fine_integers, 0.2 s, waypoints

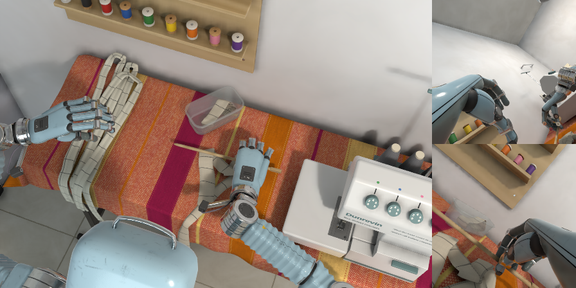R 630 -55 55, 33 4 -94, 93 13 34, 5, tips 16 75 126, 25 96 127, 7 96 126, -11 94 123, -28 95 106. L 502 281 209, 41 -63 -66, -23 63 -74, 59, tips 16 -51 128, 25 -127 127, 7 -127 127, -11 -128 122, -27 -131 107. Camera -30 -194 1330, 46 16 -87, 34 -94 1
62986,-5541,5547,18957,21820,3762,491,1603,7453,12593,2489,9585,12703,680,9604,12640,-1100,9399,12271,-2780,9498,10636,50236,28106,20900,-5489,25600,-11056,5931,1604,-5134,12819,2494,-12705,12718,688,-12726,12699,-1104,-12780,12218,-2730,-13067,10663

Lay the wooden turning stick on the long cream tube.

63216,-5536,4981,19110,22340,3381,0,1803,9153,11893,2289,8485,12203,580,9004,12440,-1100,9110,12182,-2758,9568,10625,50244,28098,20893,-5345,25715,-11069,5912,1614,-5123,12820,2487,-12740,12796,682,-12666,12781,-1100,-12785,12211,-2724,-13086,10657
